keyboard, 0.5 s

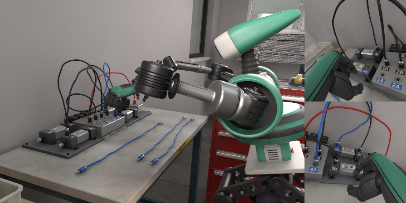R -42 274 1324, -24 97 -10, -71 -10 70, 15, tips 15 26 124, 15 69 126, 6 43 74, -10 40 66, -21 39 59. L -154 277 1078, -35 93 10, 86 27 43, 16, tips 15 -26 124, 15 -68 125, 6 -44 75, -10 -40 66, -21 -39 59. Base. Camera 413, 1 21 98, 100 -5 0

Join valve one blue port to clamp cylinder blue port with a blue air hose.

R> d24 f9 s2 i13 q4 l11 x1 L> a11 f7 s72 k17 e10 l4 x1
